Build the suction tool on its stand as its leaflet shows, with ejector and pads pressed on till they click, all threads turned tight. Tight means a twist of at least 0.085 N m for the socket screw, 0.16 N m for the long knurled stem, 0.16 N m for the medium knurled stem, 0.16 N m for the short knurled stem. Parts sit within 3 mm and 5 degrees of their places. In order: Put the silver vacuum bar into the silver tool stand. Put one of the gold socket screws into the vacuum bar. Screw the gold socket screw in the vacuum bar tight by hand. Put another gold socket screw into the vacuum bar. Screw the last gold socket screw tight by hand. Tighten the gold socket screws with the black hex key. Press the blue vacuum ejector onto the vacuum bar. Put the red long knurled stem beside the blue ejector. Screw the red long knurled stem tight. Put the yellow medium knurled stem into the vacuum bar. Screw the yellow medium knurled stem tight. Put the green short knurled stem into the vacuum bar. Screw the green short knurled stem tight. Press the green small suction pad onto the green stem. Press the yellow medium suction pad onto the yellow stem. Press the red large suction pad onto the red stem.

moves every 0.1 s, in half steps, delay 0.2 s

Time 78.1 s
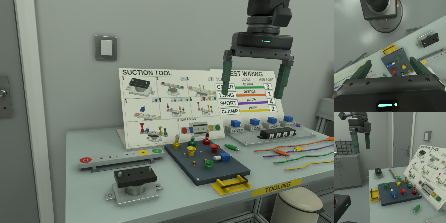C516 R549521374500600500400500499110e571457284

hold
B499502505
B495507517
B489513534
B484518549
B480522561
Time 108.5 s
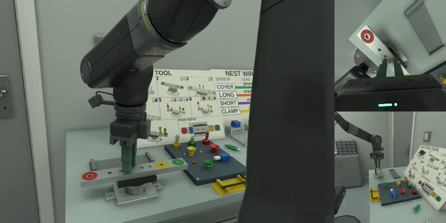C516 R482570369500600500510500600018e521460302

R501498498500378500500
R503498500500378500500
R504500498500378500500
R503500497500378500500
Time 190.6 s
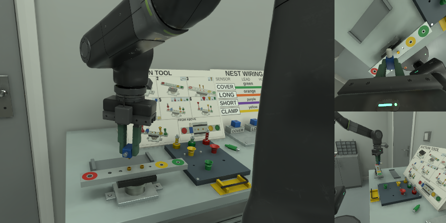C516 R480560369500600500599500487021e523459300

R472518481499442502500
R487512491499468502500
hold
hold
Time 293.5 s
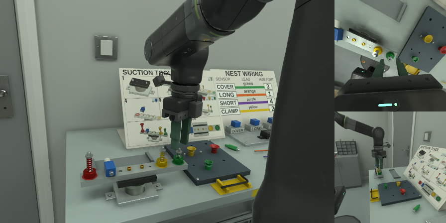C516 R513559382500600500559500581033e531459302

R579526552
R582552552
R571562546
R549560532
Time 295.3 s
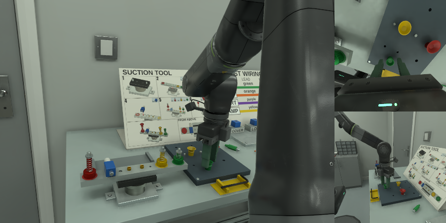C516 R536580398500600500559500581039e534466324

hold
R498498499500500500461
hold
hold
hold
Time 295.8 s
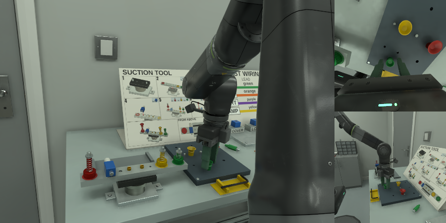C516 R536580398500600500559500581039e534466324

hold
hold
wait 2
R501482498
R500462497
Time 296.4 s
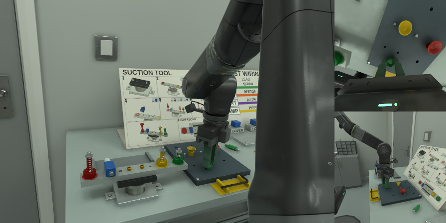C516 R536580398500600500559500581022e533466324

R488442490500496500500
R473428479500492500500
R452420467500488500500
R436416455500486500500
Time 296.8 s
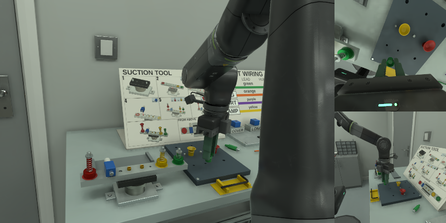C516 R535571397500600500557500582022e534464320

R422424446500486500500
R419438443500486500500
R434472454500488500500
R457502468499490502500
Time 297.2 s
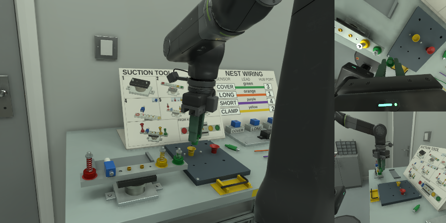C516 R520555387500600501549499587022e533459305

R478512483
hold
hold
hold
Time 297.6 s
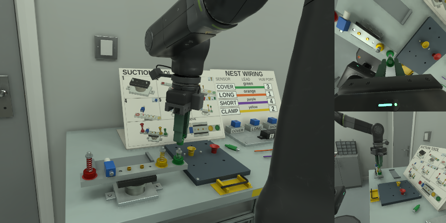C516 R512554382500600500544500590022e532458299

R501508498
R501516498
R500520500
R500518500
R501512498
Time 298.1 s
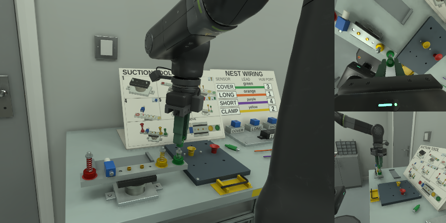C516 R512556382500600500544500590022e532458300

hold
hold
hold
R500504500
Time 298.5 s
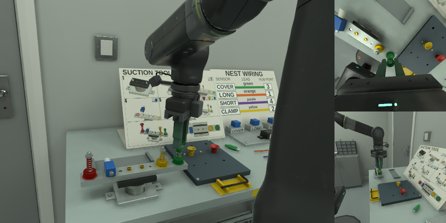C516 R512559382500600500544500590022e532458301

R500510500
R501514498
R501520498
hold
hold
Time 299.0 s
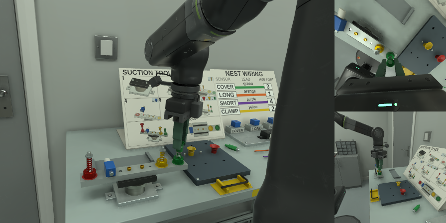C516 R512559382500600500544500590022e531458302

R500514500
R501506498
R501500498
R501496498
R501494498
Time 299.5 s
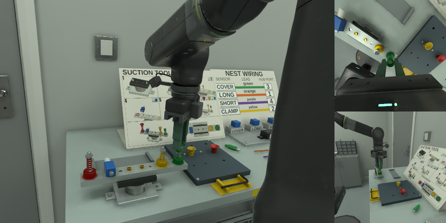C516 R512559382499600500544500590022e531459301

hold
hold
R501494498501500498510
hold
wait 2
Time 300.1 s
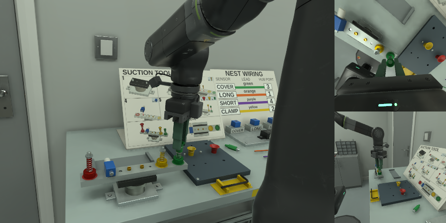C516 R512559382500600500544500590022e532459301

R501496498
hold
hold
hold
R501484498500500500512
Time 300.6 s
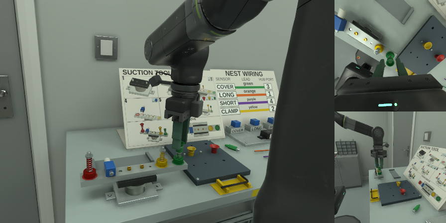C516 R512558382500600501544499590032e532458301

R502470501
R509466521500494500500
R516476546500488500500
R525498572498482499500
R530520587500478500500
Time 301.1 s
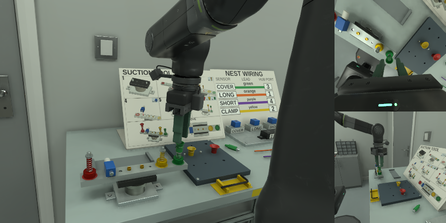C516 R513554384500600501542499591032e532458301

R534538593500478500500
R532546591500478500500
R530556584500478500500
R528560575500478500500
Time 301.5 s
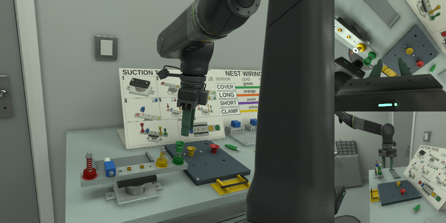C516 R519557401500600500529500596044e530463316

R519556551503482500500
R510544528503488500500
R503524508
hold
